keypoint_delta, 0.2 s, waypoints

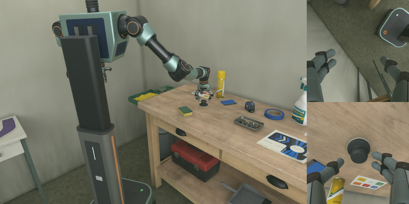R 330 650 1472, 11 95 29, -94 0 35, 57, tips 0 -38 145, 12 37 146, -12 36 146. L -454 583 1759, 0 100 0, 10 0 -100, 92, tips 0 55 146, 12 -54 146, -12 -54 147. Base. Camera 710, -3 41 91, 100 6 0

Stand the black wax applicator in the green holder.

R498514502504501499496500502t500500500i500500500m500500500 L500500500501500495500500504t500500500i500500500m500500500 B500500500
